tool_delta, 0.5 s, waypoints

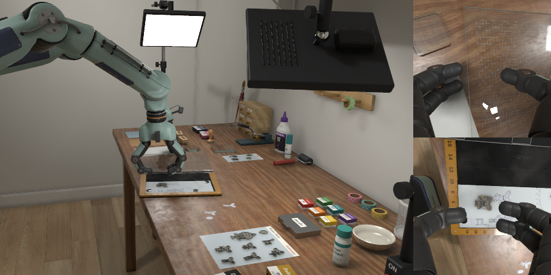R -133 476 1233, 5 100 6, 99 -6 11, 46, tips 0 -35 158, 15 33 160, -15 33 160. L -105 501 1557, 38 90 -20, 12 -26 -96, 58, tips 0 40 165, 15 -38 166, -15 -43 167. Camera 529, 1 28 96, 100 -3 0

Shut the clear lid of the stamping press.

R493493483490509500499t500500500i500500500m500500500 L503506495498500499485t500500500i500500500m500510499
